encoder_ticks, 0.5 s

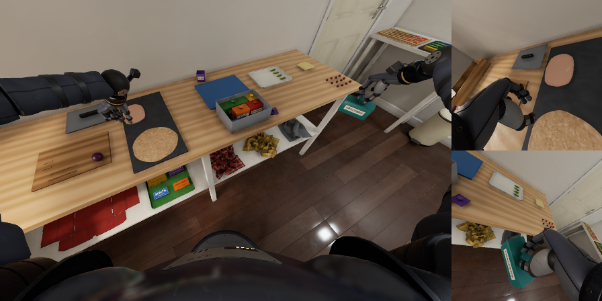R joints 78 63 -65 50 86 -62 -16, 627 -599 181, -1 0 -100, 100 -2 -1, 13, tips 15 34 124, 23 61 125, 7 63 125, -10 43 56, -22 42 51. L joints 103 47 -120 85 64 -82 113, 614 400 124, 2 0 -100, -35 -94 -1, 26, tips 15 -26 124, 23 -67 126, 7 -68 126, -10 -40 66, -21 -39 59. Torso joints 712. Base. Camera 122 -3 572, 57 -3 -82, -5 -100 0
2930,2768,1310,2616,3032,1344,1862,13,15,34,124,23,61,125,7,63,125,-10,43,56,-22,42,51,3220,2582,686,3014,2780,1114,3332,26,15,-26,124,23,-67,126,7,-68,126,-10,-40,66,-21,-39,59,712,0,0,2048

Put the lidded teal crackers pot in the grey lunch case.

2930,2770,1311,2616,3033,1345,1860,0,17,44,122,22,55,123,7,60,124,-11,42,56,-22,42,50,3219,2580,686,3012,2780,1113,3332,27,15,-27,124,23,-67,126,7,-68,126,-10,-40,66,-21,-39,59,712,-3,0,2164
